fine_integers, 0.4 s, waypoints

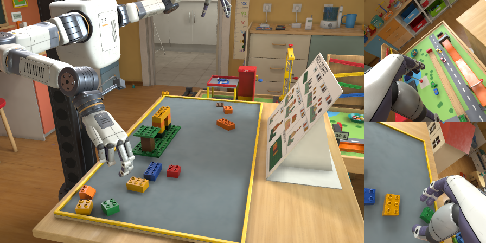R 472 -703 93, 0 1 -100, 86 -51 0, 44, tips 15 17 124, 24 76 126, 6 76 126, -10 40 66, -22 39 59. L 538 301 338, 0 0 -100, -100 0 0, 96, tips 15 12 123, 21 -106 124, 4 -106 125, -13 -107 122, -28 -104 102. Camera 807 -1339 517, -24 88 -40, 97 25 -1
47157,-70343,9337,-27254,-15540,-47,4437,1459,1691,12432,2376,7631,12568,609,7624,12552,-986,4010,6640,-2168,3944,5915,53801,30121,33765,22218,-22208,-1,9600,1510,1198,12309,2108,-10567,12423,400,-10622,12529,-1252,-10687,12155,-2813,-10439,10221

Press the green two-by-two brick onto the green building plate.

47405,-76900,7232,-28215,-13879,34,4403,1508,1733,12472,2373,7652,12564,657,7636,12510,-996,4013,6561,-2152,3952,5845,53817,30104,33746,22212,-22211,-6,9600,1510,1198,12309,2108,-10567,12423,400,-10622,12529,-1252,-10687,12155,-2813,-10439,10221
